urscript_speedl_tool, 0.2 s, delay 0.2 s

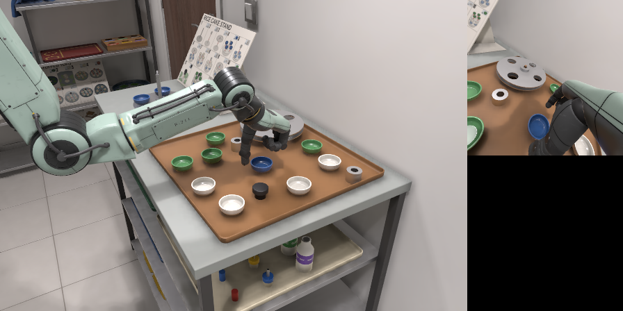R 57 501 853, -9 99 14, 81 -1 59, 57, tips 19 4 149, 19 108 150, 8 53 89, -13 48 80. Base. Camera 562, -2 51 86, 100 3 0

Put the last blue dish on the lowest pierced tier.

speedl(in_tool([-0.005, 0.001, 0.031, 0.00, 0.00, 0.00]), a=5)
rq_move(175)
set_thumb([0.001, 0.034, 0.000])
set_index([0.000, -0.033, 0.000])
set_middle([0.000, 0.000, 0.000])
set_ring([0.000, 0.000, 0.000])
set_base([0.000, 0.000, 0.00])
